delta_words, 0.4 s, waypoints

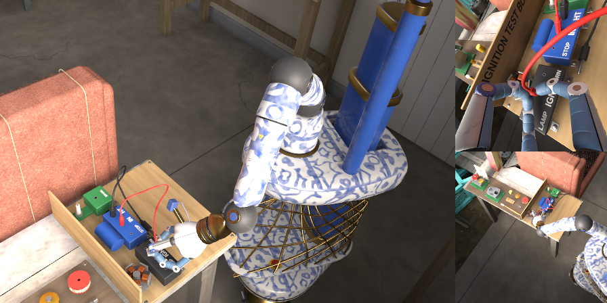R -66 1003 656, -75 66 -1, 58 67 46, 7, tips 0 -10 129, 14 8 133, -8 -1 129. Camera 1787, 8 70 71, 99 -11 0

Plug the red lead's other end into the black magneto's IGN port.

R left 1 down 7 near 2 tipleft 3 close 7t500507496i482488484m512506494
